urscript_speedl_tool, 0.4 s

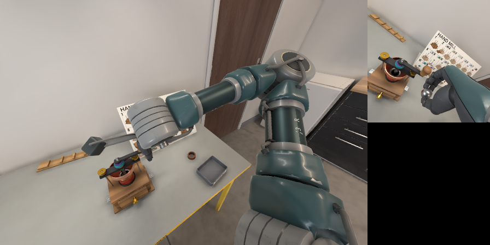R -117 327 255, -1 100 0, -47 0 88, 17, tips 15 31 124, 24 63 125, 6 64 125, -10 43 56, -22 42 50. Base. Camera 586, 0 61 79, 100 0 0

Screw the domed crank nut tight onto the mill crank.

speedl(in_tool([0.168, 0.135, 0.014, 0.01, -0.02, -1.64]), a=5)
rq_move(249)
set_thumb([0.000, 0.000, 0.000])
set_index([0.000, 0.000, 0.000])
set_middle([0.000, 0.000, 0.000])
set_ring([0.000, 0.000, 0.000])
set_little([0.000, 0.000, 0.000])
set_base([0.000, 0.000, 0.000])
